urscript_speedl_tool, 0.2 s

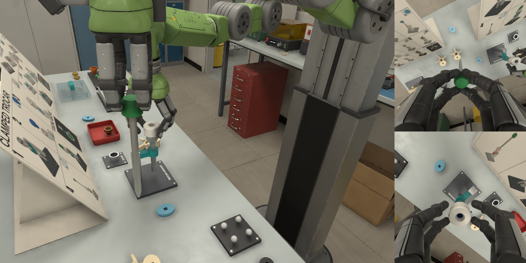R -104 360 610, 0 100 0, -97 0 26, 42, tips 18 -29 146, 18 29 146, -18 28 147, -18 -29 147. L -84 163 347, 0 100 0, -7 0 100, 1, tips 19 9 145, 18 -7 145, -18 -5 145, -18 6 146. Base. Camera 1389, 2 52 86, 100 -4 0

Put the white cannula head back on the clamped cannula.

speedl(in_tool([0.001, -0.001, 0.002, 0.00, 0.04, -0.63]), a=5) # right
rq_move(171) # right
set_thumb([0.000, 0.000, 0.000]) # right
set_index([0.000, 0.000, 0.000]) # right
set_middle([0.000, 0.000, 0.000]) # right
set_ring([0.000, 0.000, 0.000]) # right
speedl(in_tool([0.000, 0.000, 0.000, 0.00, 0.00, 0.00]), a=5) # left
rq_move(255) # left
set_thumb([0.000, 0.000, 0.000]) # left
set_index([0.000, 0.000, 0.000]) # left
set_middle([0.000, 0.000, 0.000]) # left
set_ring([0.000, 0.000, 0.000]) # left
set_base([0.000, 0.000, 0.00])
